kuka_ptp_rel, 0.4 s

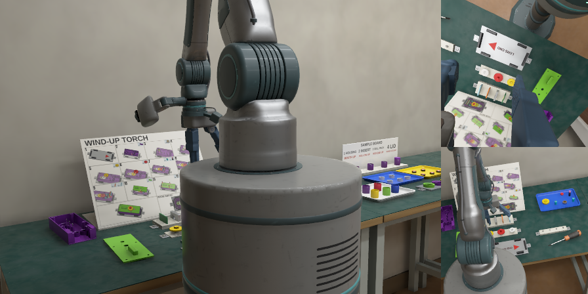R joints 16 23 138 -2 19 -13, 374 -102 1020, 0 -1 -100, 2 100 -1, 90. Torso joints 325. Base. Camera -581 597 1245, 76 -63 -15, -64 -77 -2

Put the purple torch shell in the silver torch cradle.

PTP_REL {A1 -10.96, A2 6.34, A3 -10.14, A4 -0.21, A5 3.75, A6 11.17}
